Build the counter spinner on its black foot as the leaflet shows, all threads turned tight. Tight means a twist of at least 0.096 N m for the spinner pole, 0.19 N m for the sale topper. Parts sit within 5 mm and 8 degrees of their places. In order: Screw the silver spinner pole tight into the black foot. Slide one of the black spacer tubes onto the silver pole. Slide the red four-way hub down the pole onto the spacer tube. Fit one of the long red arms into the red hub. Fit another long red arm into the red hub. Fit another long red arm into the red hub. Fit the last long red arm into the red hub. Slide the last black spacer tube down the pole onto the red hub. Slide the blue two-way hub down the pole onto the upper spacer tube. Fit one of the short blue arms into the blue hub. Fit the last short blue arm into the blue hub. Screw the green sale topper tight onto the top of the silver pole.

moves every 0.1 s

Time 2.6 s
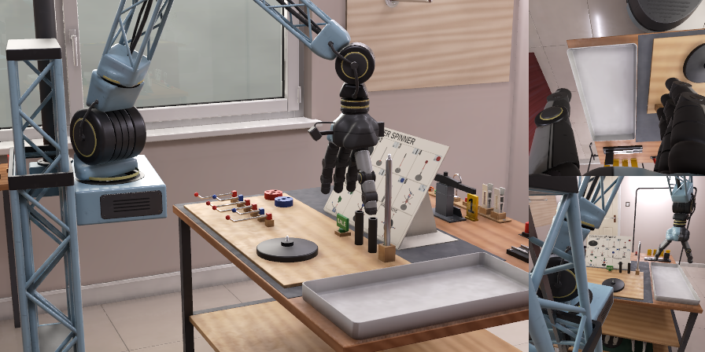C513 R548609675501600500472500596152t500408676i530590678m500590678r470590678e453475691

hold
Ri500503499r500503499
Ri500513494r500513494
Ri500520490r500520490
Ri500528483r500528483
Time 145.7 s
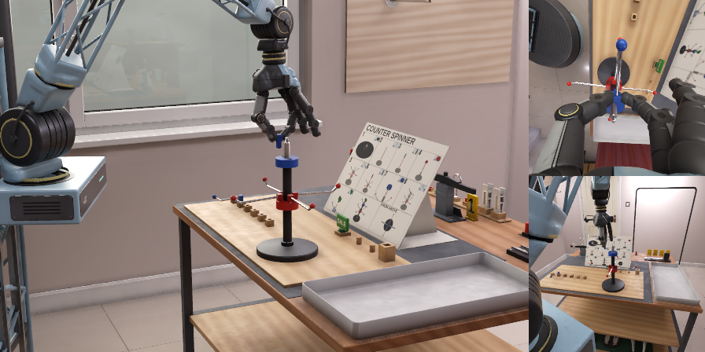C513 R509593766506600497589496545008t500484675i530595676m500515677r470595676e429476698

R511502473500507499500
R506502487500504499500
R503501496
hold
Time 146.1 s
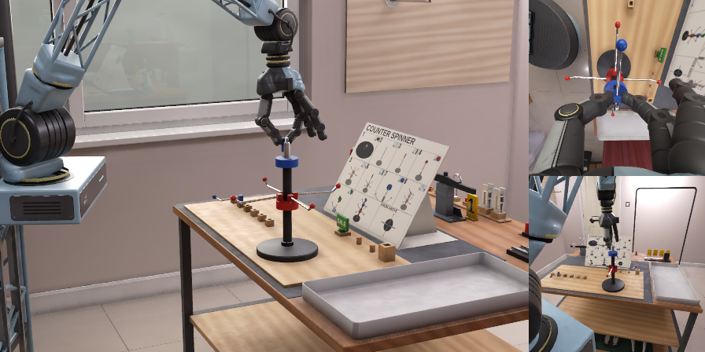C513 R512594761507600498591495540008t500484675i530595676m500515677r470595676e427475696

hold
hold
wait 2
R499503500
R499506500500499500500
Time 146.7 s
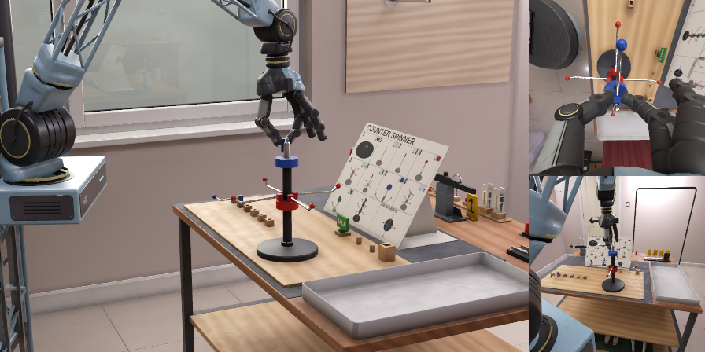C513 R511595761507600497591495540008t500484675i530595676m500515677r470595676e427475696

R500508500
R500508500
R500507500
R500505500
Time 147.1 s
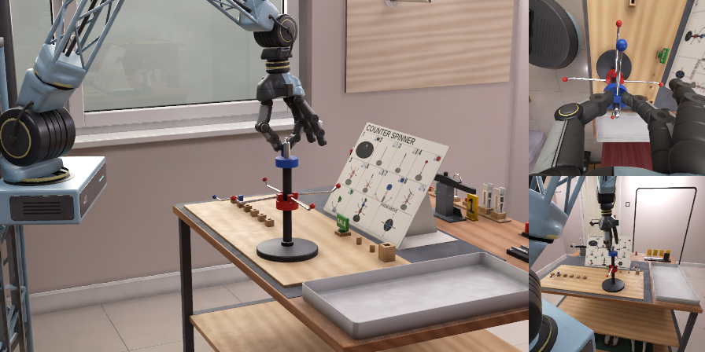C513 R512598761507600497591495541008t500484675i530595676m500515677r470595676e429476696

hold
hold
hold
R499502500
R500505500
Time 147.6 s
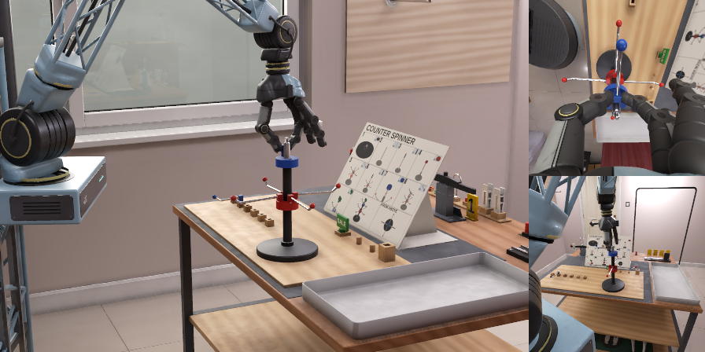C513 R511599761507600498591495541008t500484675i530595676m500515677r470595676e430476696

R500506500
R500505500t500513495m500478490
Rt500504498m500492497
R500501500t500499500m500501500
